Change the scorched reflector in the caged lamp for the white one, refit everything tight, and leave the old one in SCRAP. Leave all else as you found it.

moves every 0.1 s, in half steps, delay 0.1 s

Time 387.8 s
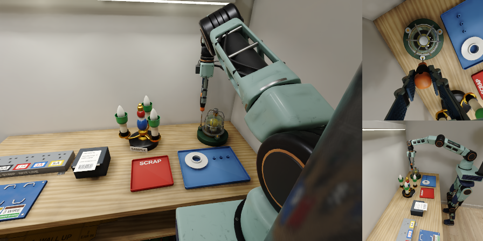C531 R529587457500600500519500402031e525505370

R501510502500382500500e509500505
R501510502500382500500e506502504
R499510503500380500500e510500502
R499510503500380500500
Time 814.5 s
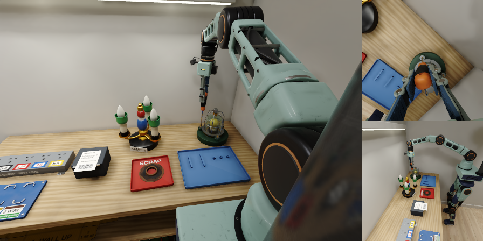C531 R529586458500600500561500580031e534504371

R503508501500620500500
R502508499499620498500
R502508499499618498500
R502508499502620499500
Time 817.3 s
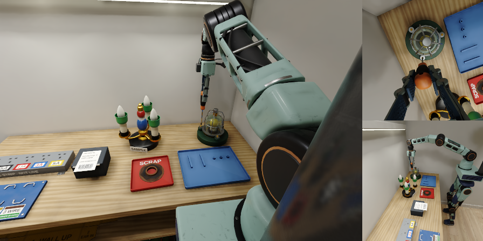C531 R530585457500600500518500402031e527503370

R501500502500382500500
R501500502498382501500e510506502
R499498503500382500500
R499500503500382500500
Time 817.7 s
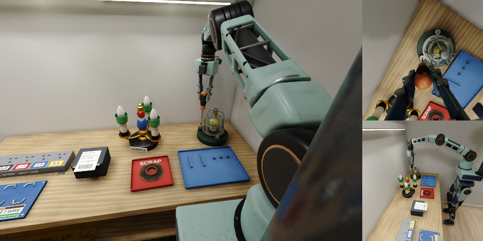C531 R530585457500600500588500453031e530503370

R498498501499380498500
R498500501499382498500
R496500502500382500500
R496500500500382500500
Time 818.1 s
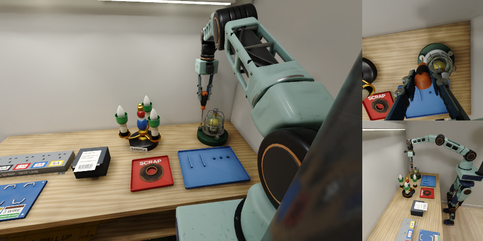C531 R530585458501600500587500549031e533503371

R497500499500382500500
R497500499500382500500
R499500498498382501500
R499498498500382500500
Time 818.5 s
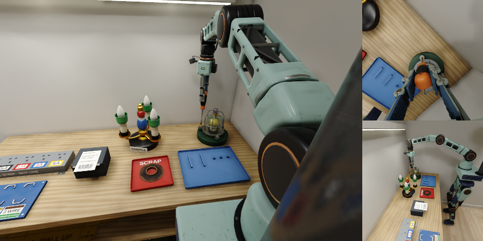C531 R529585458500600500517500599031e536503371

R499500498500382500500
R499500498500390500500
R499512498500432500500
R500520500500486500500
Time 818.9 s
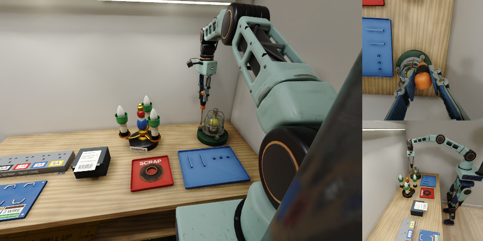C531 R529585457500600500439500579031e539502371

R501514502500546500500
R501510502500594500500
R501508502500614500500
R501508502500620500500
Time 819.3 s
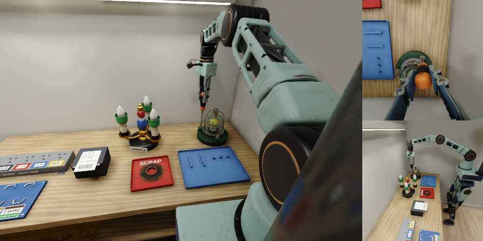C531 R529587457500600500466500594031e538503371

R501508502500622500500
R501508502500622500500
R501508502499618498500
R503508501500620500500
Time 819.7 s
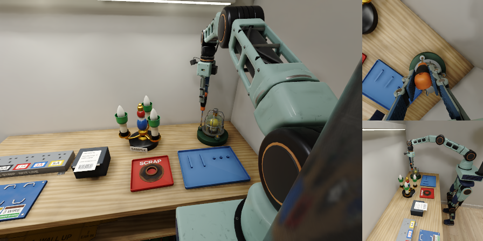C531 R529587458500600500552500585031e535503371

R503508501500622500500e479502498
R502508499500622500500e478504499
R500510500499620498500
R501510497499618498500
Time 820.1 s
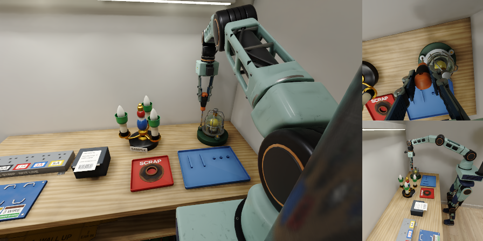C531 R530587458499600500599501512031e532504371

R501510497500620500500
R501510497500620500500
R499510498499622498500
R499510498499622498500
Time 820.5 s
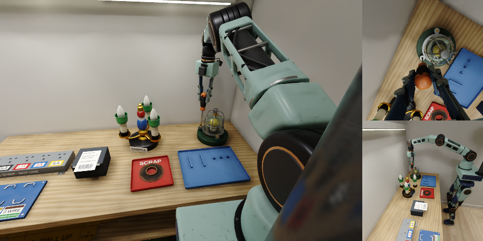C531 R530587457499600500573500431031e529504370

R499510498500620500500
R499510498500620500500
R497510499499620498500
R496510500499620498500
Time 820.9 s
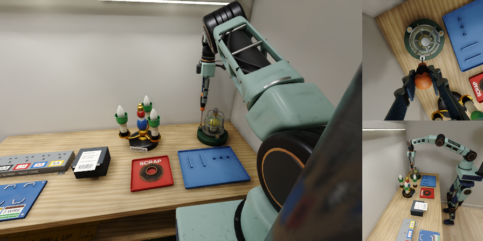C531 R530587457500600500481500402031e525504370

R498510501500622500500
R498508501500612500500
R498498501499570498500
R498488501499518498500
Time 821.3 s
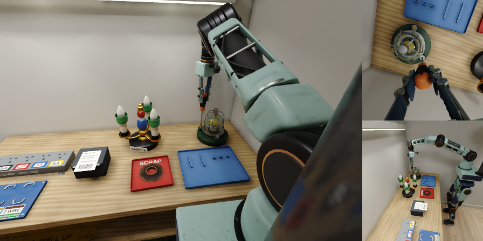C531 R530587457500600500418500442031e523505370

R500486500500456500500
R502492499500408500500
R503498501500388500500
R503500501500384500500e507496501
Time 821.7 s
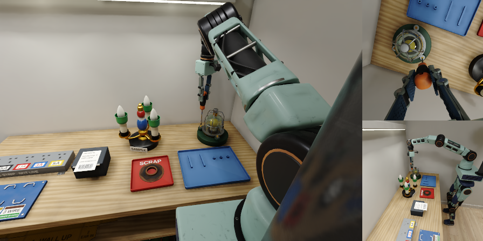C531 R530585457500600500444500417031e525504370

R503500501500382500500
R501500502500382500500
R501498502500382500500
R501498502500384500500
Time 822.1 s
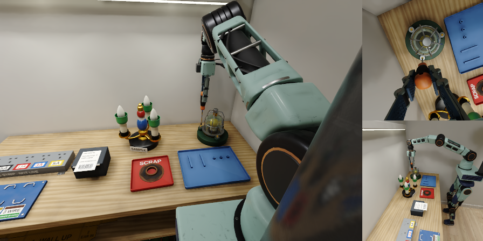C531 R530585457500600500529500404031e527503370

R499498503500382500500
R501500502498382501500
R499500503498382501500
R499500503500382500500
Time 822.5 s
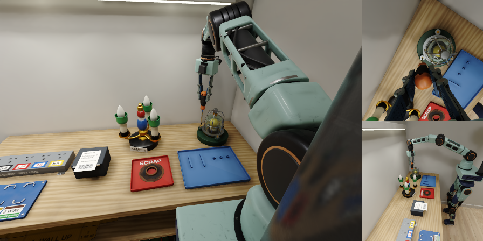C531 R530585457500600500588500453031e530503370

R498500501500384500500
R498498501500382500500
R498500501500382500500
R496500502500382500500
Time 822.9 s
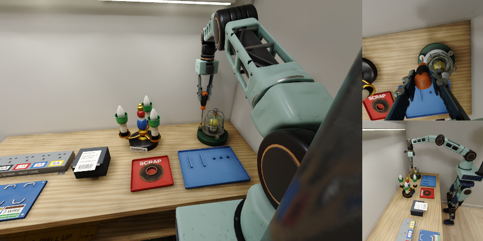C531 R530585458500600500592500539031e533503371

R497500499500382500500
R497500499500382500500
R499498498500380500500
R499500498500382500500
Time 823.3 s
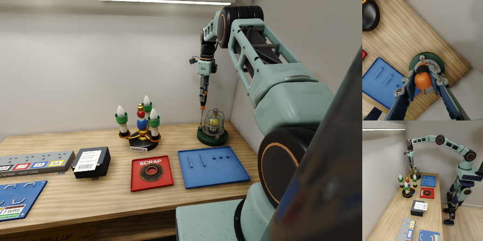C531 R529585458500600500516500599031e536503371

R497500497500382500500e504494498
R499500498500392500500
R499500498500430500500
R502500499
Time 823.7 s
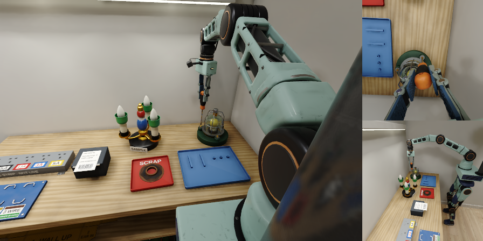C531 R528585457500600500444500583031e537502371

hold
R498498501500500500500
hold
hold
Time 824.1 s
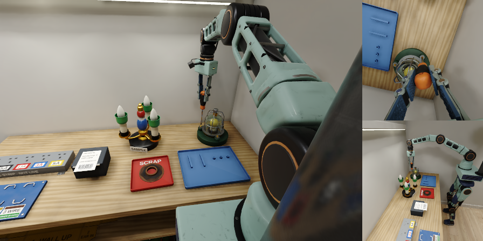C531 R529585457500600500435500576031e538502371

R499512498
R499520498500508500500
R500516500500550500500
R501508502500594500500
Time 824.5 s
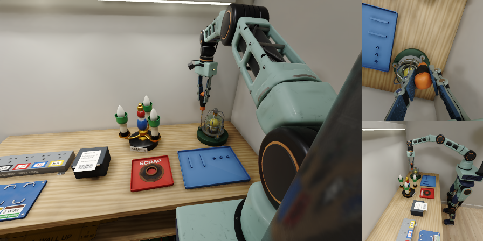C531 R529587457500600500437500578031e538503371

R502508504500614500500
R502508504500618500500
R503508503500618500500
R503508501500620500500
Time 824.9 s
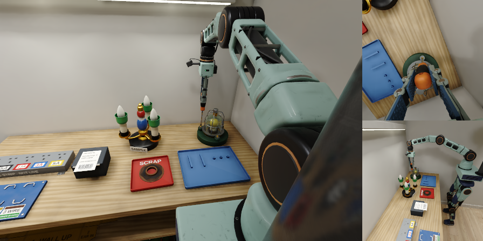C531 R529587458500600500510500599031e535503371

R503508501500620500500
R503508501499618498500
R503508501499620498500
R504508498500620500500
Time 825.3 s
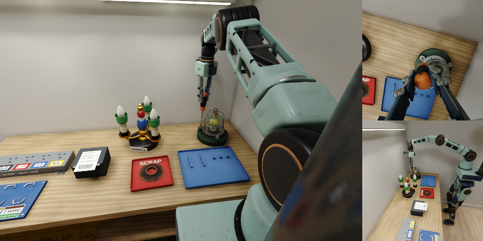C531 R529587458500600500584500555031e533504371

R504508498500620500500
R502508499500618500500
R501508497499620498500
R501508497499622498500
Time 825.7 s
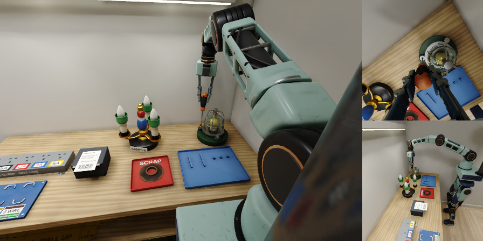C531 R530587457500600500595500470031e530504371

R501508497500620500500
R501508497500620500500
R499508498500620500500e476508500
R497508499499620498500
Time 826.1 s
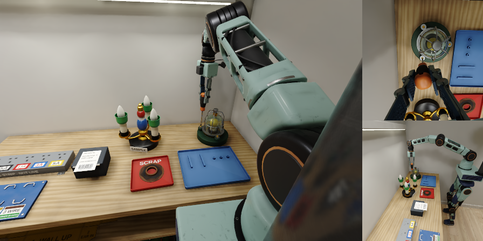C531 R530587457500600500535500407031e527503370

R497508499499620498500
R497508499500618500500
R499508498500620500500
R498508501500612500500
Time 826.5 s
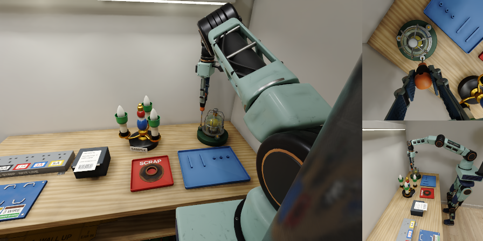C531 R530587456500600500440500420031e523505370

R498498501500570500500
R498488501499518498500
R500486500499456498500
R504492498500408500500
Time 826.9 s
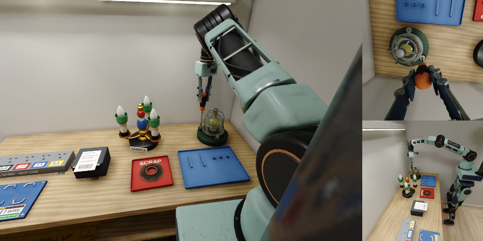C531 R529586457501600500416500445031e522505370

R504498500501388502500
R503500501500382500500
R503500503500382500500
R501498502498382501500
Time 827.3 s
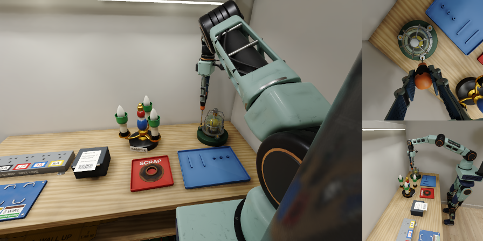C531 R530585456500600500474500403031e524503369

R501498502500382500500
R501500502500382500500
R499500503500382500500
R501500502500384500500e506502504
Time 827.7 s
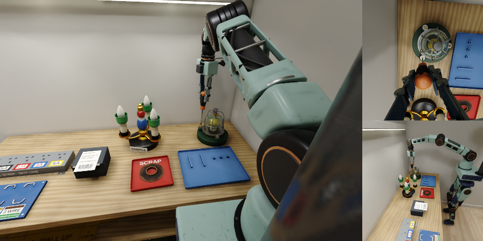C531 R530585457500600500559500420031e528503370

R499498503500382500500
R498498501499382498500
R499500503499382498500
R498500501500382500500
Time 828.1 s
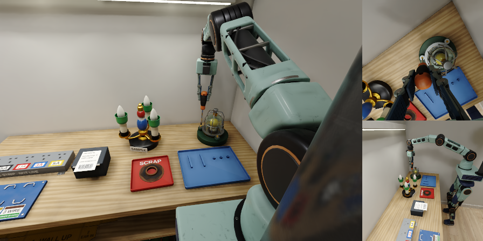C531 R530585458501600500600499496031e530503370

R498500501498382501500
R498498501500384500500
R496502500500382500500
R497500497500382500500
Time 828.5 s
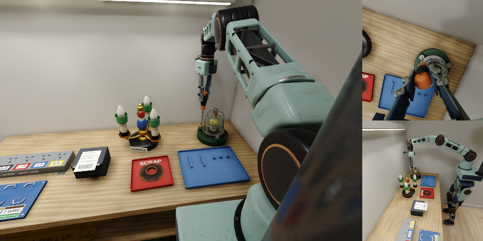C531 R529585458500600500566500575031e533503371

R497500499500382500500
R497498499500382500500
R499500498500384500500
R499502498500390500500
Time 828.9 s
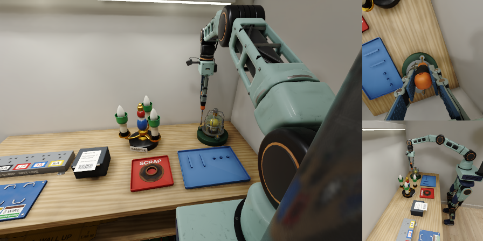C531 R529585457500600500473500596031e537502371

R501510497500430500500
R500518500500484500500
R500514500500546500500
R501510502500594500500
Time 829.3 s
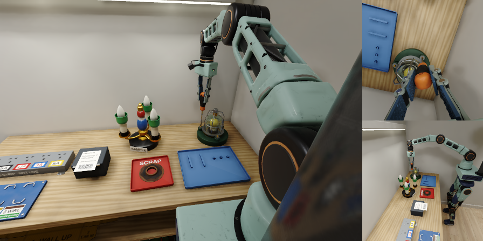C531 R529587457500600500441500581031e538503371

R502508504500616500500
R502508504500618500500
R501508502500620500500
R501508502499620498500
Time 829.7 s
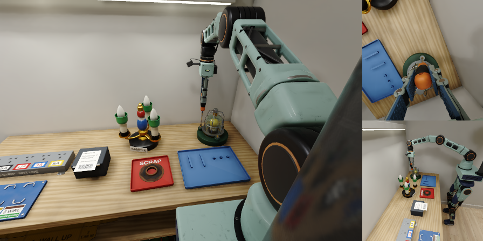C531 R529587458500600500510500600031e536503371

R501508502499620498500
R503508501500620500500
R504508498500620500500e479500497
R504508498500620500500
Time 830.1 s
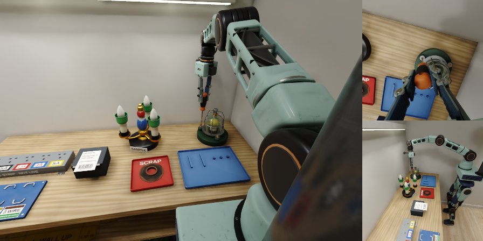C531 R529587458500600500584500555031e533504371

R500508500499620498500
R500508500499620498500
R501508497499620498500
R501508497500620500500
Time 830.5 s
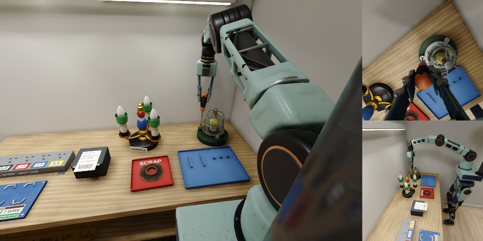C531 R530587457500600500591500459031e529504371

R501508497500620500500
R499508498499620498500
R499508498499620498500
R499508498499620498500
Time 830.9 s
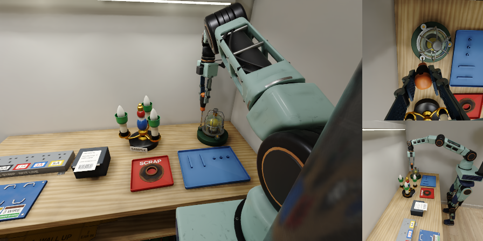C531 R530587457500600500525500403031e526505370

R499508498500620500500
R497508499499620498500
R496508500499622498500
R496508500499612498500
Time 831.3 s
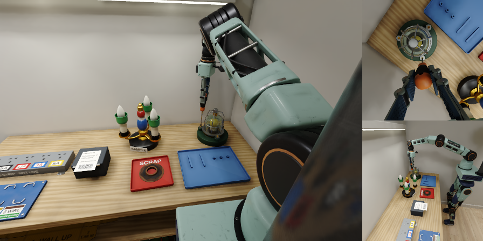C531 R530587457499600500450500414031e524505370

R499508498500572500500
R500508500
R500508500499506498500
hold
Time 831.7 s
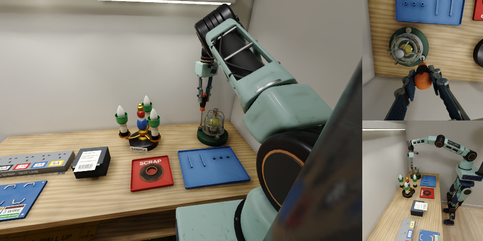C531 R529587457500600500413500451031e522506370

hold
R500498500
R500490500500494500500
R502488499500452500500e500496500
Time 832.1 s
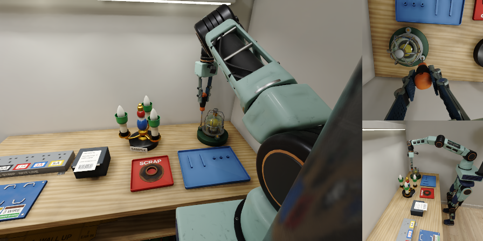C531 R529587457500600500413500451031e522505369

R502492499500406500500
R503498501500386500500
R503498501500382500500
R503498501500382500500
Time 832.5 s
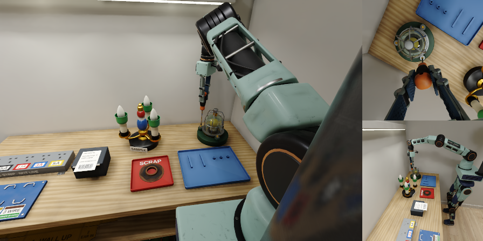C531 R530586457500600500464500407031e524504369

R501500502500384500500
R500500504500384500500
R502498504500382500500
R501498502500382500500
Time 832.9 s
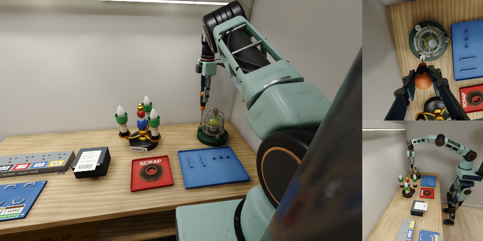C531 R530586457500600500540500408031e527504370

R499500503500382500500
R499500503500382500500
R498500501499384498500
R498498501500384500500
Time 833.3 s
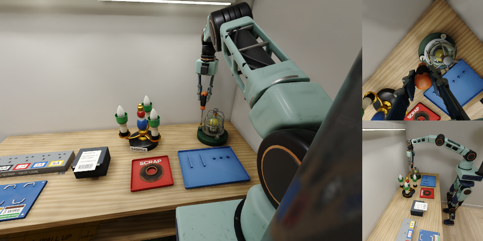C531 R530586458500600500597500474031e530503370

R496498502500382500500
R498500501500382500500e505502502
R497500499500382500500
R497500499499382498500
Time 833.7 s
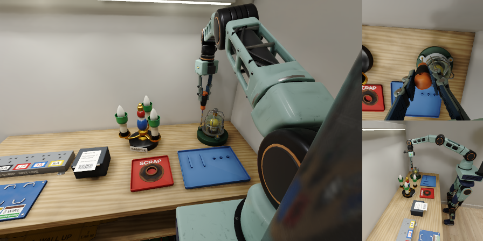C531 R530585458500600500581500558031e532503371

R497500499499382498500
R497502499500382500500
R497500497500380500500
R498498496500382500500
